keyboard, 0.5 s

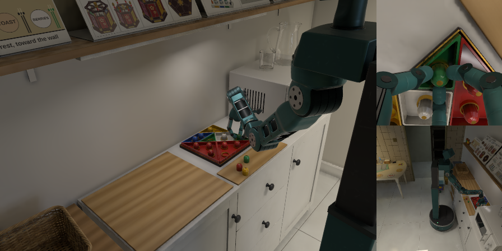R 213 728 1253, 0 100 0, -45 0 -90, 20, tips 0 -18 152, 17 10 152, -15 9 153. Base. Camera 1568, -2 47 88, 100 4 0

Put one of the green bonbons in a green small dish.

> z3 thumb 0 -8 3 index 9 5 3 middle -10 6 4
